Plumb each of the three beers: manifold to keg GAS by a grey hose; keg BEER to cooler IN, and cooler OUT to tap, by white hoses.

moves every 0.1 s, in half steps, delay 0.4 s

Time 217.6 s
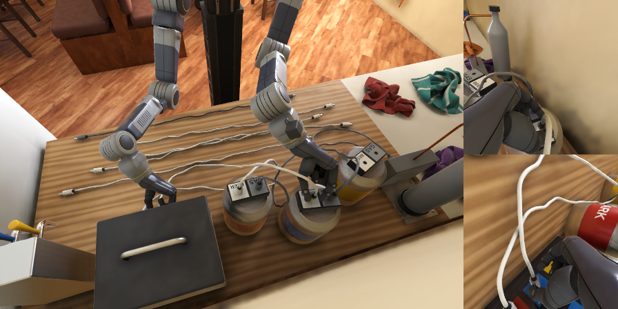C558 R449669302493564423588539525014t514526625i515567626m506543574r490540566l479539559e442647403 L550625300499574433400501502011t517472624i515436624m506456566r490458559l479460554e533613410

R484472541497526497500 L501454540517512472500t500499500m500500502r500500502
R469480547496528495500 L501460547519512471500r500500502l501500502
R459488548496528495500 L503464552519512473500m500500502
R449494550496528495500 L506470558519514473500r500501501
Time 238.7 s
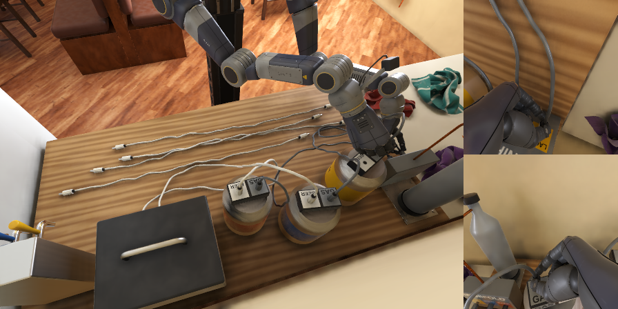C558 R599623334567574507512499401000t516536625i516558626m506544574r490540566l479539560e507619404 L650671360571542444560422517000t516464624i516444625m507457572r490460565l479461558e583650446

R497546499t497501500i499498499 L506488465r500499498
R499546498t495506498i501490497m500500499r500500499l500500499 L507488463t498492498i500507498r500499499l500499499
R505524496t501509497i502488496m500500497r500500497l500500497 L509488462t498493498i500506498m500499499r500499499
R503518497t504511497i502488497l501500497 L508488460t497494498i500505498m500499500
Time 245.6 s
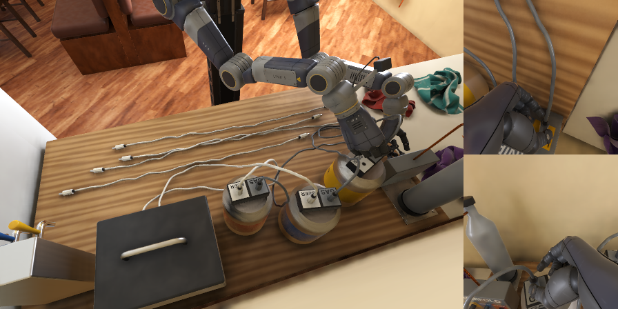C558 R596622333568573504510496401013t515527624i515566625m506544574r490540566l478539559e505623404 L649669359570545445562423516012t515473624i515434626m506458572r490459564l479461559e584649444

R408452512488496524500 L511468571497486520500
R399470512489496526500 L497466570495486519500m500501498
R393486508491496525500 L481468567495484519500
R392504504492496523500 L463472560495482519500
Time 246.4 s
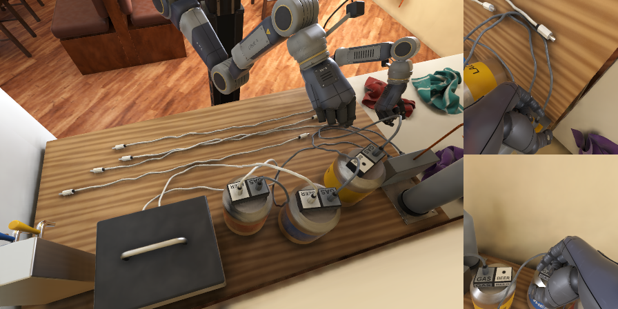C558 R559599336541591492520483404012t515528624i516566625m506544574r490540566l478539559e499620396 L647657385565561455576444532012t515472624i515434625m506457574r490460566l478461560e585651450

R396528498496500517500 L420496499492478514500
R396530498495500515500 L423498496492478512500
R398530497495500515500 L424500493492478512500
R397530495498500516500 L425502491491476510500
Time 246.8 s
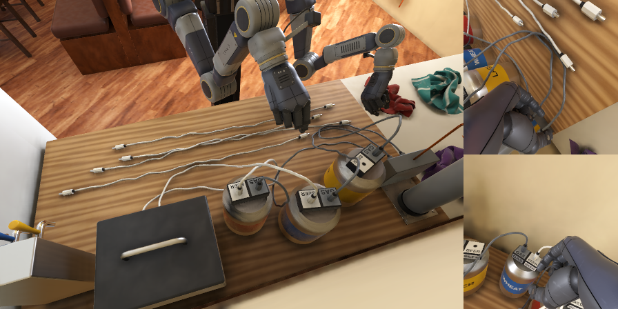C558 R536604335528595488524480405012t515528624i516566625m506544574r490540566l478539559e489628394 L633654392563567461576455546012t515472624i515434625m506457574r490460566l478461560e577656454

R398530497498500516500 L430502491490474508500
R400532496497500514500 L434502491492476507500
R400532496495500515500 L438504490492476507500
R400530496495500515500 L442506489491474506500
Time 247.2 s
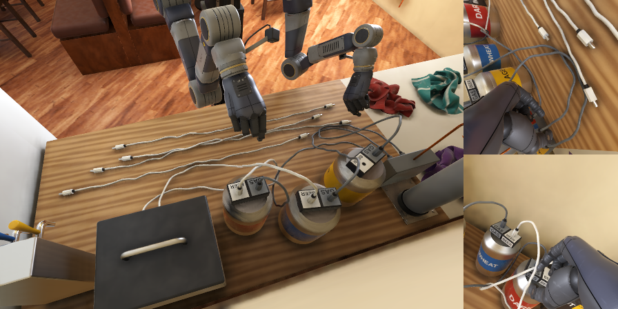C558 R513610334517597483527479406012t515528624i516566625m506544574r490540566l478539559e478635394 L616654392562571468571466561012t515472624i515434625m506457574r490460566l478461560e568659459

R400530496498500516500 L444504490491474504500
R400532498498500516500 L449504490491476504500
R400534496498500516500 L453504490493474503500
R402532496498502516500 L456506492492474501500
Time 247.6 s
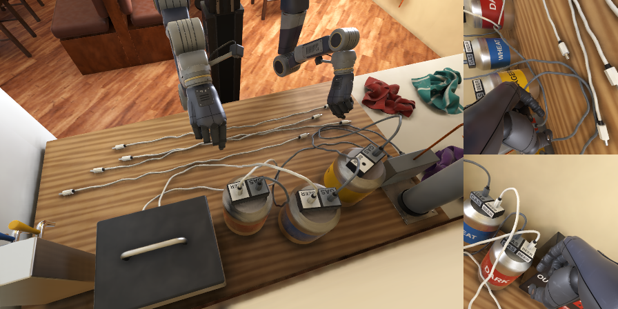C558 R490618332506598481530480407012t515528624i516566625m506544574r490540566l478539559e467642397 L601655389564573475560474576012t515472624i515434625m506457574r490460566l478461560e561662466

R400532496498502516500 L458506491491474499500
R400532498496502517500 L462506491491474499500
R402532498496502517500 L465506494494474500500
R402534498498502516500 L468506495494476500500
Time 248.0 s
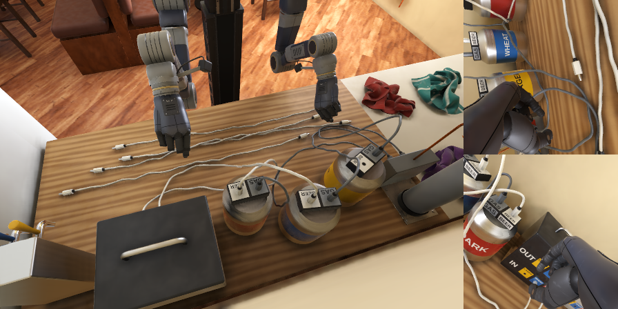C558 R468625331495598479532481407012t515528624i516566625m506544574r490540566l478539559e458647401 L590656387566573484544480588012t515472624i515434625m506457574r490460566l478461560e558662471

R402534496498502516500 L472506494493476498500
R402534496497502519500 L474506493492474497500
R402534498497502519500 L476506494492474497500
R402532498498504518500 L479506495492474497500
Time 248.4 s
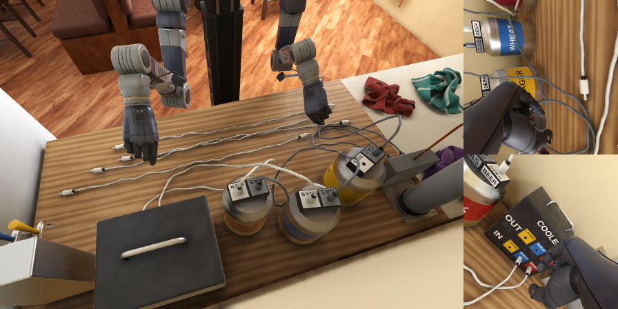C558 R442633330481595476533483407012t515528624i516566625m506544574r490540566l478539559e449651408 L581657385569572494523486596012t515472624i515434625m506457574r490460566l478461560e557662472

R402534498498504518500 L483508496494474496500
R404534497497504520500 L486510497495474498500
R404536497497504520500 L487510499495474498500
R404536497498504522500 L488508498494476496500
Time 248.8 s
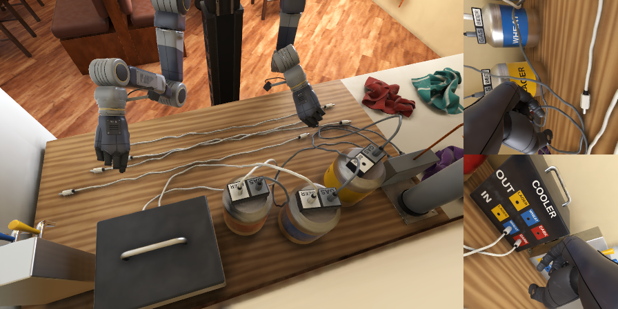C558 R422640328470592475534486407012t515528624i516566625m506544574r490540566l478539559e445653411 L576659384571571502506491599012t515472624i515434625m506457574r490460566l478461560e557662469

R404536497498506522500 L492508497494476496500
R406538496499506524500 L495510498496478495500
R411540496498506527500 L496512500497480497500
R419540497498508527500 L496512501497482497500
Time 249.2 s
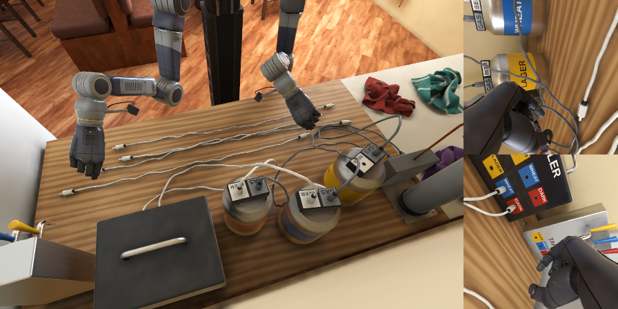C558 R400648327456586475533489406012t515528624i516566625m506544574r490540566l478539559e441653414 L572661383571569513486495599012t515472624i515434625m506457574r490460566l478461560e556662464

R433540498499508524500 L498512501497486497500
R452540499499506520500 L500518500497490499500
R472538500499504513500 L501520502497492499500
R487530501 L501518502
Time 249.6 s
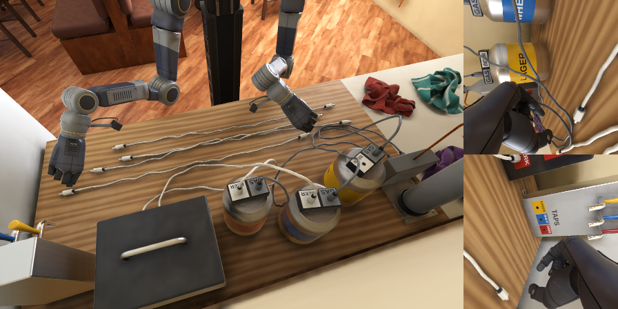C558 R378657326440577477530494405012t515528624i516566625m506544574r490540566l478539559e438653416 L570663382570568523469499595012t515472624i515434625m506457574r490460566l478461560e555661459

R496520501 L501514502
R501510502
hold
hold
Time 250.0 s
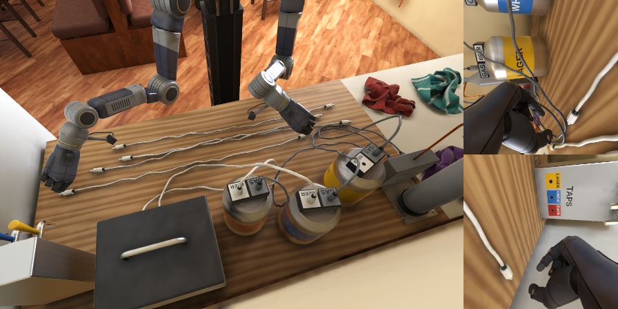C558 R366666325429568480526498403012t515528624i516566625m506544574r490540566l478539559e437654418 L570667382569567528461502592012t515472624i515434625m506457574r490460566l478461560e555660458

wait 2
R503496503 L503500503
R505496502
L503500503
hold
